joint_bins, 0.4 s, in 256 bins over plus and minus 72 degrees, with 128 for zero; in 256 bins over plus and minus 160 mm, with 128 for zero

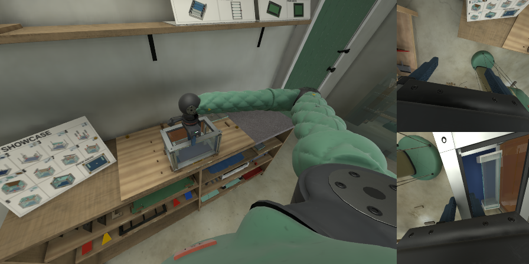R joints 73 58 -80 134 -99 93 -15, 547 -209 1052, 0 0 -100, 100 0 0, 32. L joints 24 112 -2 113 118 -102 21, 495 602 1434, 0 0 -100, 0 -100 0, 110. Torso joints 774. Base. Head -27 43. Camera 133 -35 1538, 64 -33 -69, -45 -89 0

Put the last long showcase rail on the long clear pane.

127 128 127 128 127 127 128 0 128 128 128 128 128 128 128 255 128 128 128 128 128 128
